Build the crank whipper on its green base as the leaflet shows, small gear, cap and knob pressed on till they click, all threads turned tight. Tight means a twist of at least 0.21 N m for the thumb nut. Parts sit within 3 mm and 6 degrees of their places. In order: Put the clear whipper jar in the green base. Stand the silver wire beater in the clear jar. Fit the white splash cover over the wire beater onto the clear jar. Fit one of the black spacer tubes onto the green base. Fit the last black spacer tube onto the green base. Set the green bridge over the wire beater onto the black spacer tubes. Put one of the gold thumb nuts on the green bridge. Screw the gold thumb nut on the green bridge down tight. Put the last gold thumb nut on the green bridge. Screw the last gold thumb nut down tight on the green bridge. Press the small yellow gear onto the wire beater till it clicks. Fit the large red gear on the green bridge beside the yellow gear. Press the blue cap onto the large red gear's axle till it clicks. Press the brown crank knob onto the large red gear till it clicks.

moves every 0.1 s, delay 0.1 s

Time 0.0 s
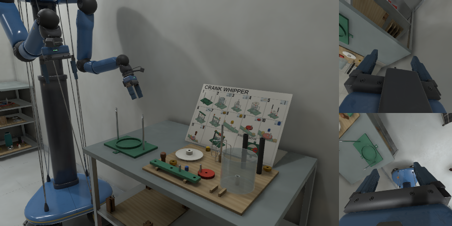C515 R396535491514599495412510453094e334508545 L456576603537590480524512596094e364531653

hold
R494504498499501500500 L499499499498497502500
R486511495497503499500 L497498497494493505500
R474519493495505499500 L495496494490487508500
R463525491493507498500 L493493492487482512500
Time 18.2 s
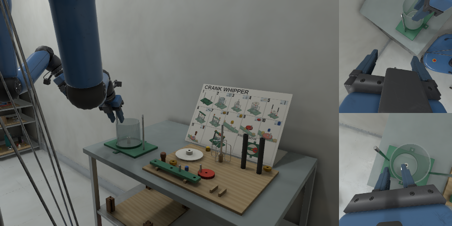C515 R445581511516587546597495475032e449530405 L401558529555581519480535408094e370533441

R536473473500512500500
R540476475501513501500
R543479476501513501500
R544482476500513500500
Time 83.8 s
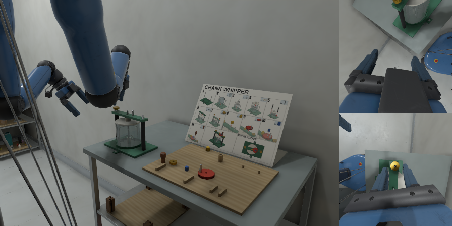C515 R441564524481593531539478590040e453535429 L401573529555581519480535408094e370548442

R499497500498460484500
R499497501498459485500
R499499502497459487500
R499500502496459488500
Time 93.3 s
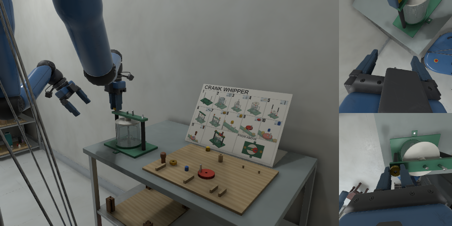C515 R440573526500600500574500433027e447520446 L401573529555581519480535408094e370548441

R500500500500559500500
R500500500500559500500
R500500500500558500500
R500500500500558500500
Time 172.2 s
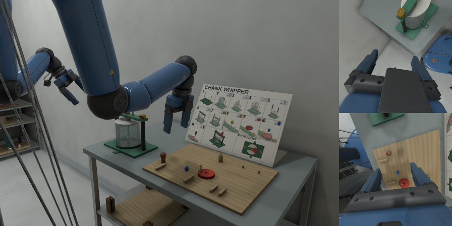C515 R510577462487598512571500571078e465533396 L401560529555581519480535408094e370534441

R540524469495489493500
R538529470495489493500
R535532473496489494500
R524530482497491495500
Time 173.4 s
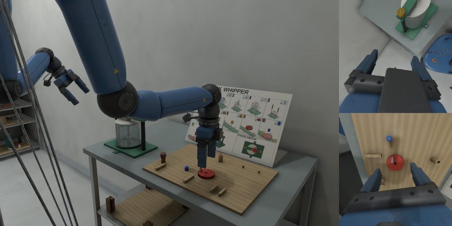C515 R535600443500600500549500587078e471532395 L401560529555581519480535408094e370534442

R500525500
R500517500
R500508500
hold
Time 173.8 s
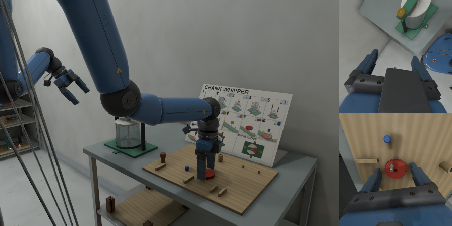C515 R535610443500600500549500587078e473531396 L401560529555581519480535408094e370534441

R500500500
R500500500500500500460
R500500500500500500460
R500500500500500500460
hold
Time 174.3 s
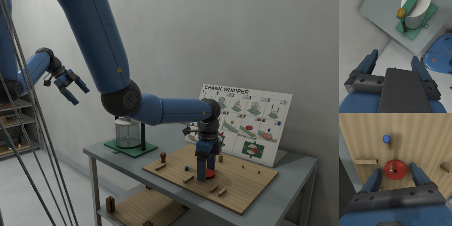C515 R535611443500600500549500587078e473531397 L401560529555581519480535408094e370534441

hold
R500499500500500500460
R500499500500500500490
R500500500500500500490
R500500500500500500490
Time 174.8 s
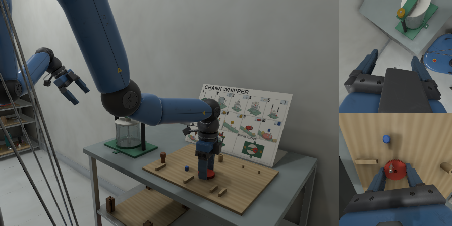C515 R535611443500600500549500587054e473531397 L401560529555581519480535408094e370534441

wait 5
R499488501500496500500
R496476503500491500500
R488468510500482500500
R480464517500473500500
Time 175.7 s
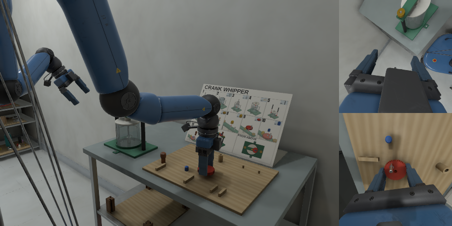C515 R534606444500600500543500590054e471532396 L401560529555581519480535408094e370534441

R474465523499469500500
R471469526499468501500
R469472528500468501500
R467474529500468501500
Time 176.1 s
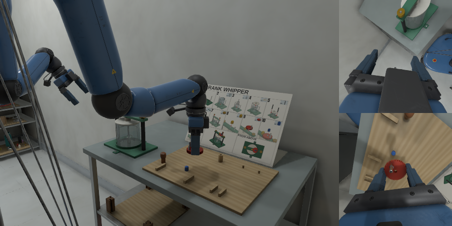C515 R523591453501600500500500600054e467533396 L401560529555581519480535408094e370534441

R466475530500468501500
R466476530500468500500
R466477530500468500500
R466478531500469501500
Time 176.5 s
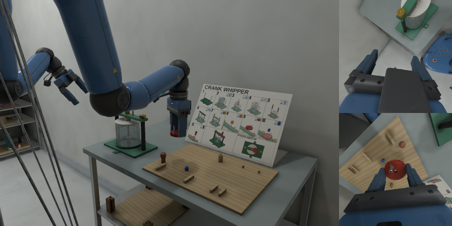C515 R508579466501600500452501588054e465532400 L401560529555581519480535408094e370534441

R466479531500469501500
R465480531500468501500
R465482531500468501500
R466483531500469500500
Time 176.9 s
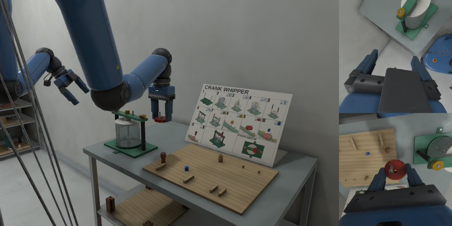C515 R493570480500600500416500555054e463530408 L401560529555581519480535408094e370534441

R467485530501469500500
R467487529501468501500
R467489528500468501500
R469492527500469500500
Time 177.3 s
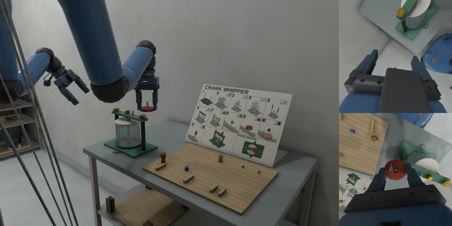C515 R478563493500600500400500509054e461527418 L401560529555581519480535408094e370534441

R471498526500469500500
R475504523500469500500
R483510515501475500500
R490514508501482501500
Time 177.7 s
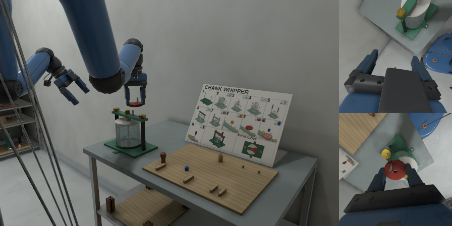C515 R465563504500600499408500461054e457522427 L401560529555581519480535408094e370534441

R496510503500491501500
hold
hold
hold
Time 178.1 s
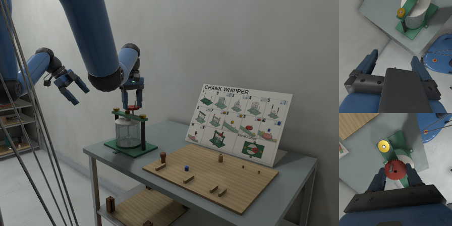C515 R462567507500600500415500447054e456522428 L401560529555581519480535408094e370534441

R500501499500500500500
R500503499
R500505499
R500507500
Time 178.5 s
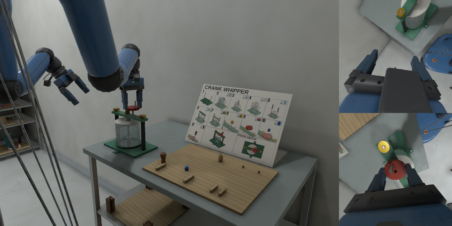C515 R462567506500600500415500447054e456522428 L401560529555581519480535408094e370534441

R500508500
R500509499500499500500
R500510500
R500510500
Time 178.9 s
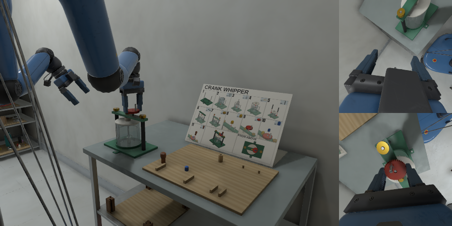C515 R462571506500600500416500446054e456522427 L401560529555581519480535408094e370534441

R500507500
R500504500
hold
hold
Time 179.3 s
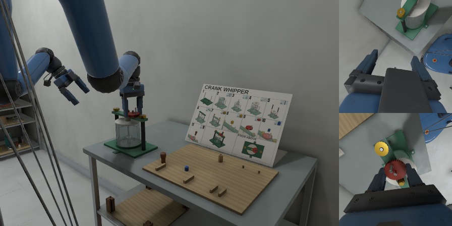C515 R462574506500600500416500446054e456523427 L401560529555581519480535408094e370534441

R500500499500500500517
hold
hold
R500500500
hold
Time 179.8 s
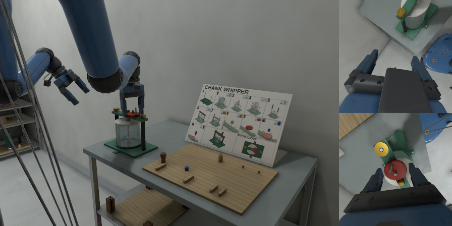C515 R462574506500600500416500446071e456523427 L401560529555581519480535408094e370534441

hold
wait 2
R500488500500502500500
R501476499501507500500
R506469494503521500500
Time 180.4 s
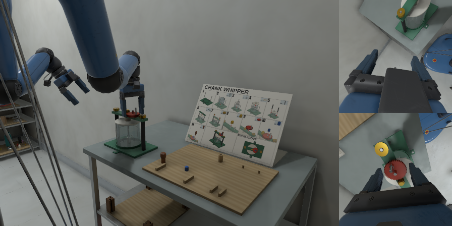C515 R462573506500600500415500447071e456523427 L401560529555581519480535408094e370534441

R511468487504534500500
R515476480504542500500
R519487475505545501466
R521496473505546502500
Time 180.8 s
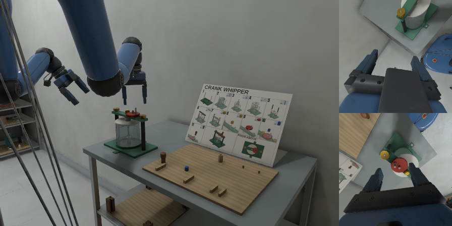C515 R467560501501600506401502490071e457525422 L401560529555581519480535408094e370534442

R522501472505546503500
R523505472506546503500
R523508471506546504500
R523511470507546505500
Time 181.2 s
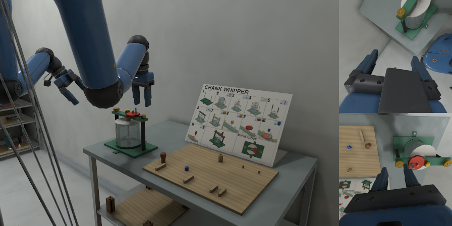C515 R477560489503599513418495557038e459531409 L401560529555581519480535408094e370534442

R524513470507546506500
R524514471507545507500
R524515471507545508500
R524517471508545508500
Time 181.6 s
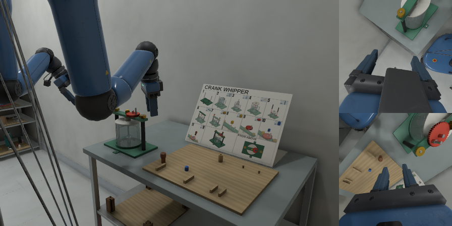C515 R487565476506598520475482595037e457534394 L401560529555581519480535408094e370534442

R524519471508545509500
R524519472508544510500
R524520472509544511500
R523522473509544512500
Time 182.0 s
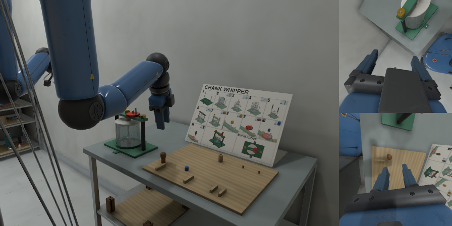C515 R498573463508596528544472585037e452535381 L401560529555581519480535408094e370534442

R523523475509544513500
R523525477509543513500
R522526479509542514500
R520528483509541514500
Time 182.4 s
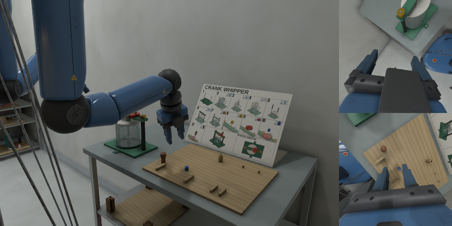C515 R509584452510593535591477534037e446535375 L401560529555581519480535408094e370534442

R517528489509537513500
R512524496507528510500
R507517501504519507500
R503509502502509504500
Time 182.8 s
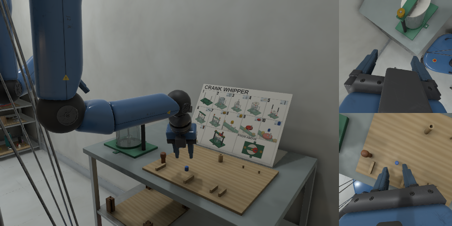C515 R516595447512590541598496479037e445534376 L401560529555581519480535408094e370534441

hold
hold
hold
hold
R501509504
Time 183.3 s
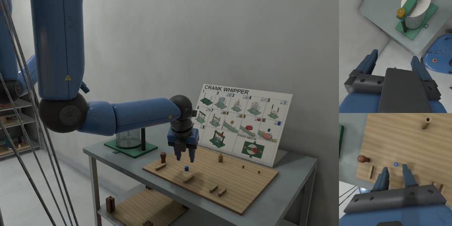C515 R517598448512590542596500471037e446535376 L401560529555581519480535408094e370534441

R503518508
R504523511
R503523512
R502516508
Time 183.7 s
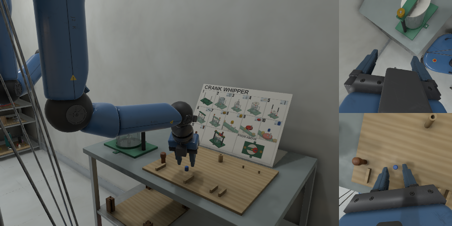C515 R518605451512590542596500471037e449535379 L401560529555581519480535408094e370534441

R501507503
hold
hold
R500499500500501500462
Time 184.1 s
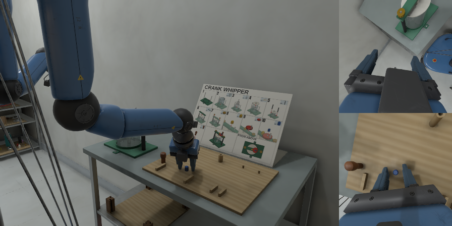C515 R519609453512590542596500471037e451535380 L401560529555581519480535408094e370534441

R500500500
hold
hold
hold
